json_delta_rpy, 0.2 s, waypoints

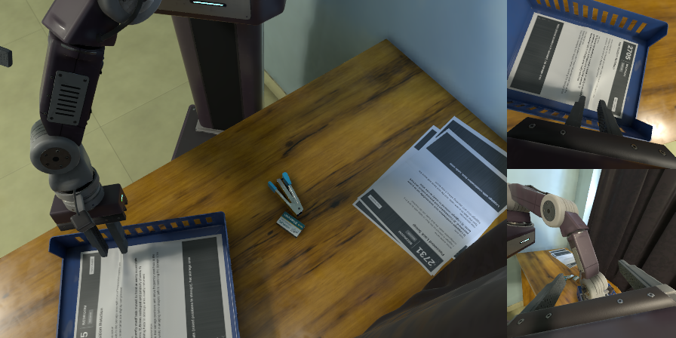R 424 -152 409, 8 97 -23, 88 4 47, 110. L 539 -39 62, 29 11 -95, 36 -93 1, 27. Camera 692 286 792, -45 -11 -89, -19 98 -3

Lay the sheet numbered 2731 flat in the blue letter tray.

{"right": {"position": {"x": -0.4, "y": 0.0, "z": 0.1}, "rotation": {"roll": -0.1, "pitch": -0.1, "yaw": 0.0}}, "left": {"position": {"x": -7.8, "y": 23.3, "z": 42.1}, "rotation": {"roll": 0.6, "pitch": -0.8, "yaw": 1.3}}}
